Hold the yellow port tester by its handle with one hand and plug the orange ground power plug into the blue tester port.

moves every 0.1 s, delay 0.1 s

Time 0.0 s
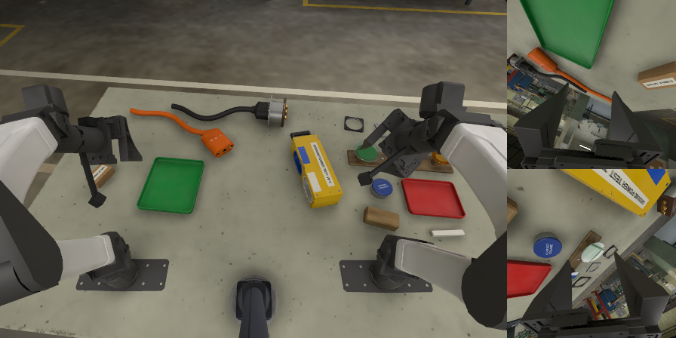C555 R574629352499581559427459555075 L417629354527573562404528510075

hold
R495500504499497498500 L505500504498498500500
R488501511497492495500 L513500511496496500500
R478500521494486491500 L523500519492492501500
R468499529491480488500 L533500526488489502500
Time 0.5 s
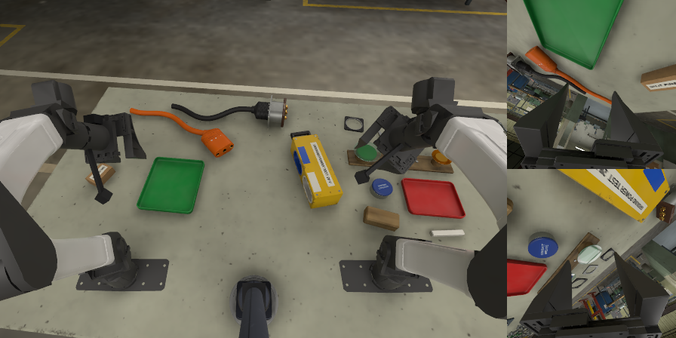C555 R571629355498582557422464551075 L421630356525576560404528505075

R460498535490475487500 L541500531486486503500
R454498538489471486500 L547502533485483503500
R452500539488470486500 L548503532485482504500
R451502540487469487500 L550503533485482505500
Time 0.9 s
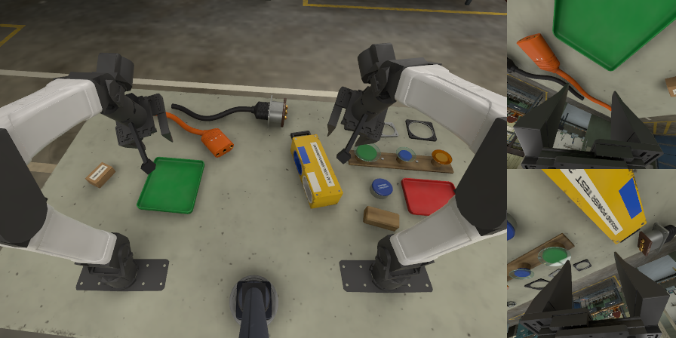C555 R555628370496589545404484523075 L437630369510587549405523479075

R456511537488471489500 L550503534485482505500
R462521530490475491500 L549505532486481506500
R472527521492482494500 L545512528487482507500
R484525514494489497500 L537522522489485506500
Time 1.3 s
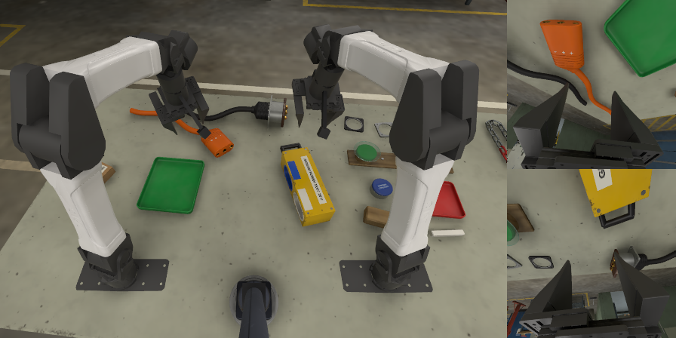C555 R538632386495595531401498488075 L457631384493594534413511451075

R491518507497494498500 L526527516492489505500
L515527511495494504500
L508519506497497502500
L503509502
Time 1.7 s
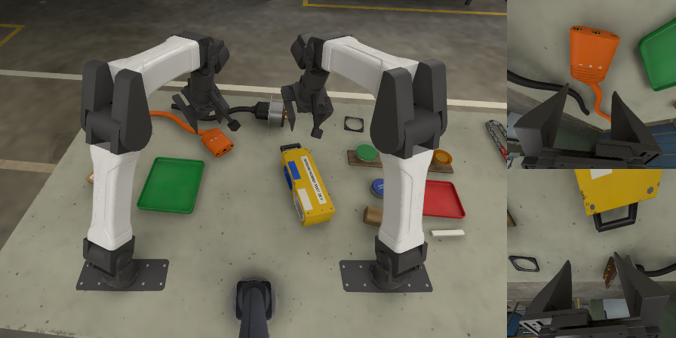C555 R535638388495596527402500481075 L466640390483596524420501439075

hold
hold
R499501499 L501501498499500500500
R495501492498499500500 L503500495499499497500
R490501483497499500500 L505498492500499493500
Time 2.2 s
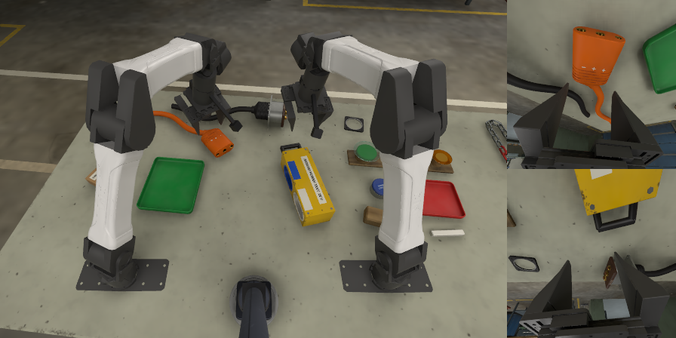C555 R535638388495596527402500481075 L466641391483596524421501439075

R485501473496498499500 L504498493500499494500
R481500469496498499500
R483499473496498499500
R487499480497498500500 L500497501
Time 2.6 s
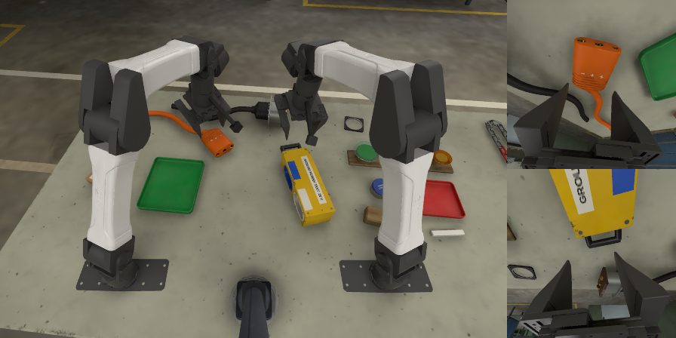C555 R529639379495597522402500478075 L468641389489597522422506438075

R493499489
R497499495
hold
hold
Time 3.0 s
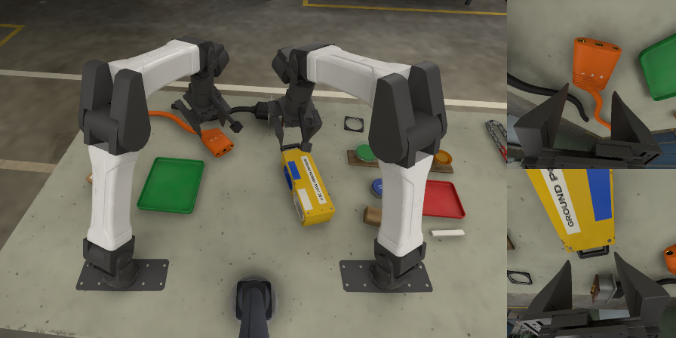C555 R526639374495598519403499477075 L468641389489597522422506438075

R498505501499500500500 L499503503503499500500
R496511503497500499500 L498509505504499501500
R496517504496500499500 L496516506
R497520503497499499500 L495519506501500501500
R498520501 L497519505
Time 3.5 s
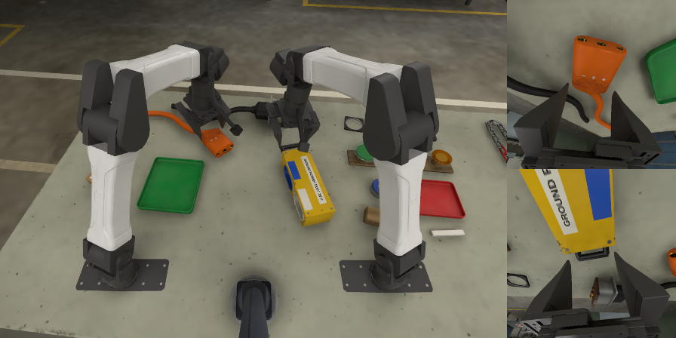C555 R525642375496598517403500477075 L468644390488596525422507437075

R500518501 L496519504
R499515500 L496517502
R498513500 L497515501
R498509499
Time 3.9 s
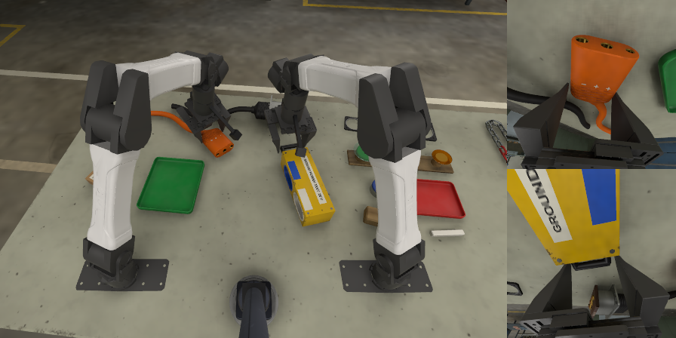C555 R525649376496599515403500476075 L466651392488596526422507438075

L498505500
R501503499 L498503500500500500500
hold
hold
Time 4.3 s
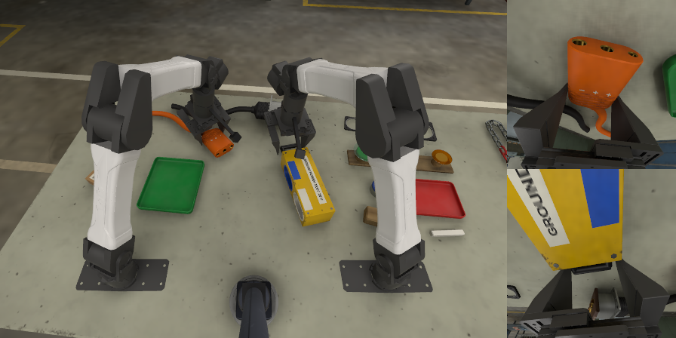C555 R524650376496599515403500476075 L466653392488596526422507438075

R499502499499500500460 L499501500500500500460
R500502499499500500460 L499501500500500500460
R500502499500500500460 L498501500500500500460
R498502499500500500490 L498501500500500500490
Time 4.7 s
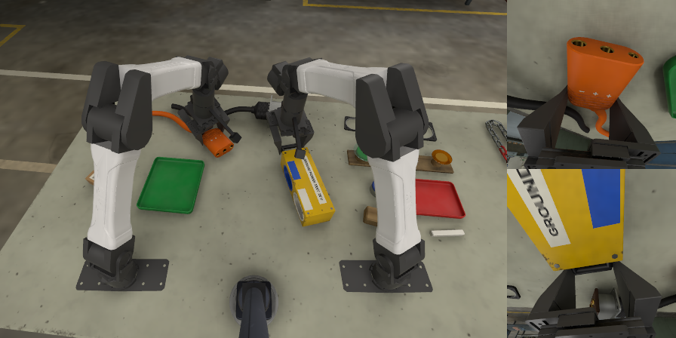C555 R525651376496599515403500476063 L466653392488596526422507438069

R500502500499500500490 L499501500500500500490
R500502500499500500490 L499501500500500500490
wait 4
R503500503500502501500 L499491503502500500500
R509498506500504501500 L501481506504500499500
R517497511499508500500 L506472505505500499500
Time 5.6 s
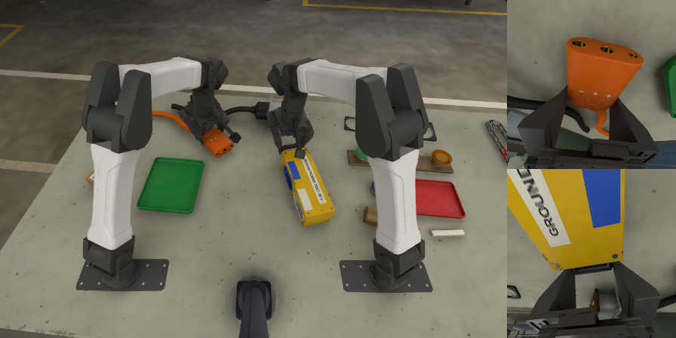C555 R525650376496599515403500477063 L466653392488596526422507438070

R525497515499512500500 L513464505507499498500
R533496519500517500500 L522460502507498498500
R538495521501522500500 L529459499506497498500
R536495520502526500500 L534460498505496497500
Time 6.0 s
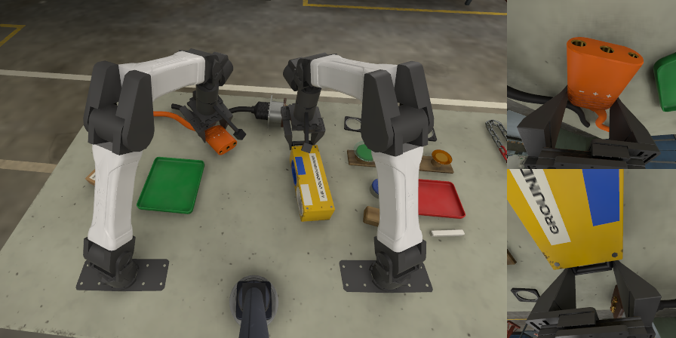C555 R536651380500599512400500495063 L471647390486596526423507436070

R529494516503529500500 L534465499504495497500
R516494508503530500500 L531474500503494498500
R505494500502531500500 L528482499503493499500
R490495492502532500500 L526490499503494500500
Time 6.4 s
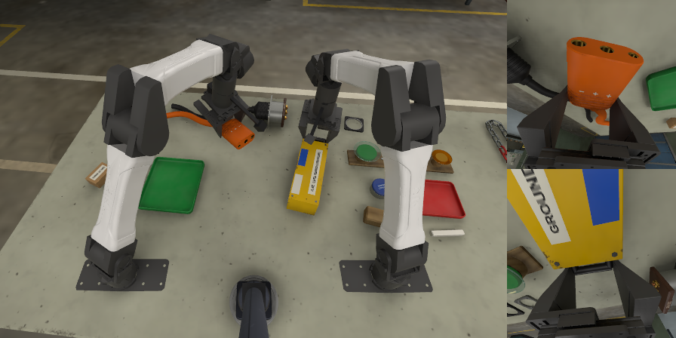C555 R545651383503599511403500526063 L482640388487596525427508432070

R476496487503530500500 L524495499503495499500
R469498486503525501500 L521501498503496499500
R471500489503519501510 L516504497
R481501495502512501507 L511503499503499499500
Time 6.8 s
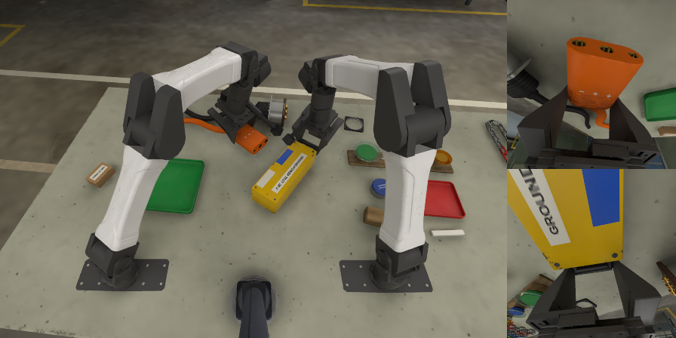C555 R538650378508599509419501558063 L492643385486596522433507426070

R491501499500506502500 L507499500
R494499503495502508500 L509495499
R494500502487501514500 L509492498
R495501503481502518500
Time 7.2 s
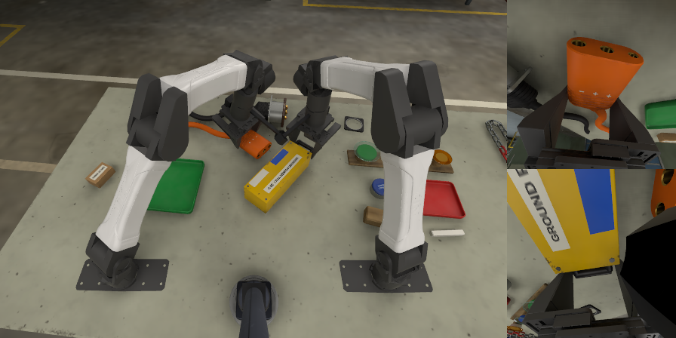C555 R534651375505600505424500565070 L495648384485596522434507425070

R496500502480502520500 L504490498
R495498502481501520500
R495497503485500517500
R496498504491500511500
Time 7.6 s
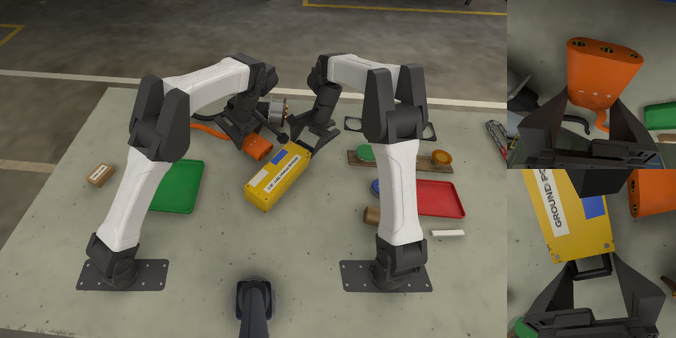C555 R533651374477594474425500566070 L496649383485596522433507426070

R497499504497501505460
R498499505501501502460
R497500505502501502460
R498500505502501502490
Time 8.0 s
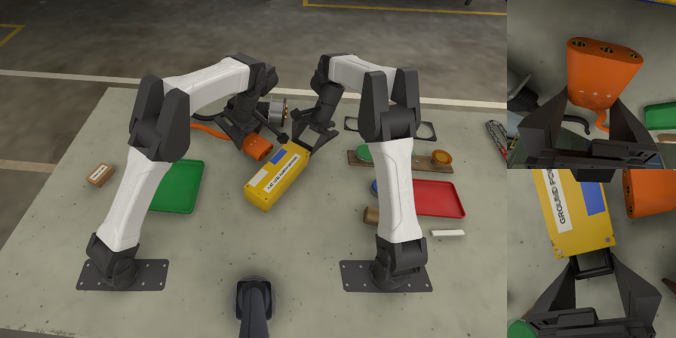C555 R533650374472591468425500566064 L496649383485596522433507426070

R497500504502501502490
R496500504502501502490
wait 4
L501488498503498499500
L501488494502495498500
L504487490502495498500
L508485491503496498500
L511483493
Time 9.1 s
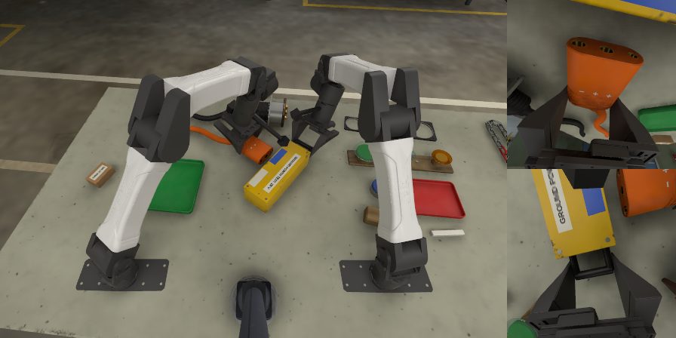C555 R533650374472591468425500566064 L496650380484597520437505423070

L511482497
L508482500
hold
hold
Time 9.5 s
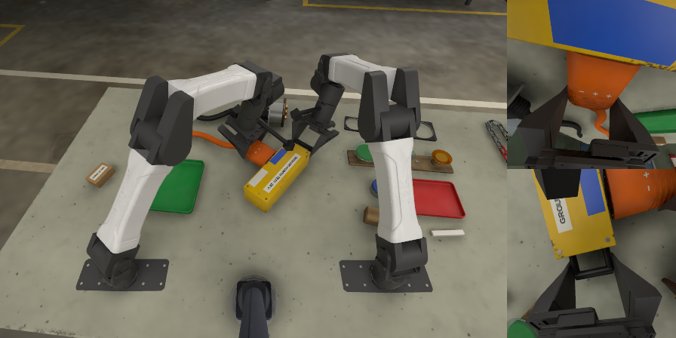C555 R533650374472591468425500566064 L499651377483597519438505422070

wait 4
L505479504505499499500
L507478504506499500500
L509481502
L508487499
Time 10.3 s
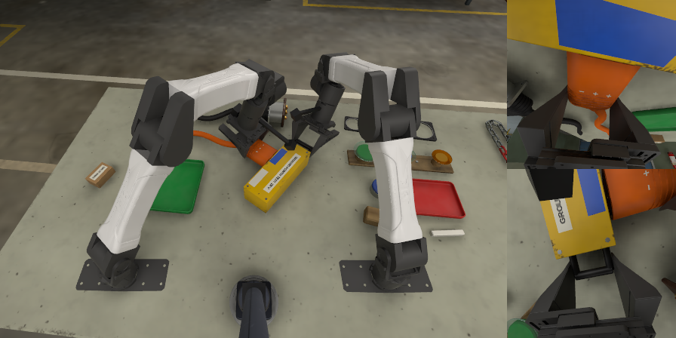C555 R533650374472591468425500566064 L500649377482596521438506422070

L507489497
L507489497
L509489495
L511489494
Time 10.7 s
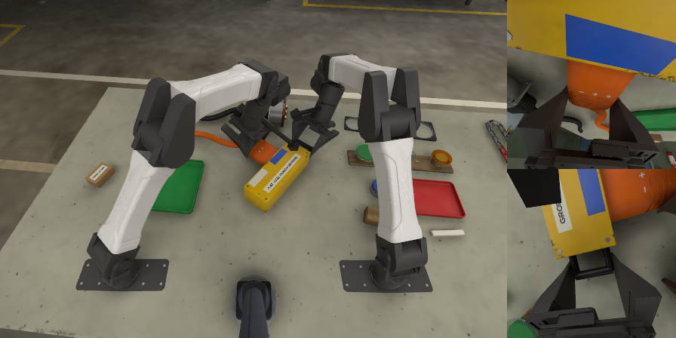C555 R533650374472591468425500566064 L501649376482596523439507421070

L512489494
hold
hold
L506487498
L501487502
